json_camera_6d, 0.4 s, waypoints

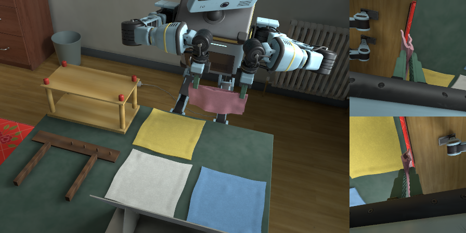R 91 -135 1417, -8 76 65, 26 -61 75, 8. L 282 -92 1387, -6 75 65, -26 62 -74, 8. Base. Camera 981, 7 -76 -65
{"right": {"position": [0.091, -0.135, 1.417], "rotation": [-0.961, -0.229, 0.152, 0.264, -0.611, 0.747], "gripper": 0.008}, "left": {"position": [0.282, -0.092, 1.387], "rotation": [0.963, 0.219, -0.157, -0.261, 0.621, -0.739], "gripper": 0.008}, "base": [0.000, 0.000, 0.000]}

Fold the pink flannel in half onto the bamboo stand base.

{"right": {"position": [0.091, -0.136, 1.417], "rotation": [-0.961, -0.229, 0.152, 0.264, -0.611, 0.747], "gripper": 0.007}, "left": {"position": [0.283, -0.092, 1.387], "rotation": [0.963, 0.218, -0.157, -0.261, 0.621, -0.739], "gripper": 0.006}, "base": [-0.015, -0.064, 0.002]}
